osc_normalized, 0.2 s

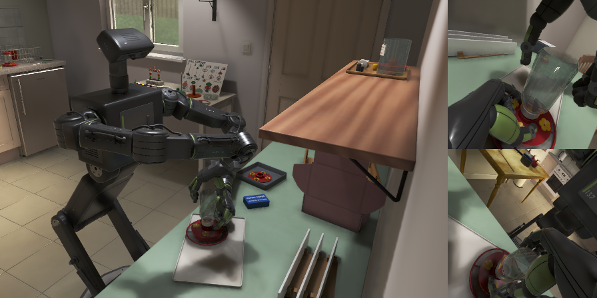R 419 -25 141, 0 0 -100, -91 -42 0, 69, tips 15 5 124, 21 89 125, 4 89 125, -13 89 122, -28 91 109. L 418 -11 38, -22 -77 -60, -96 29 -2, 26, tips 21 -19 124, 19 -78 125, 6 -43 73, -10 -40 65, -21 -39 59. Base. Camera 945 -851 741, -46 80 -39, 86 51 4

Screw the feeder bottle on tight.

[0.000, 0.000, 0.000, 0.000, 0.000, 0.000, 0.04, 0.000, 0.069, 0.000, 0.000, -0.065, 0.000, 0.000, -0.064, 0.000, 0.000, -0.060, 0.000, 0.000, -0.066, 0.003, 0.000, 0.000, 0.000, 0.000, 0.000, 0.000, 0.29, 0.000, 0.000, 0.000, 0.000, 0.000, 0.000, 0.000, 0.000, 0.000, 0.000, 0.000, 0.000, 0.000, 0.000, 0.000, 0.000, 0.000, 0.000]
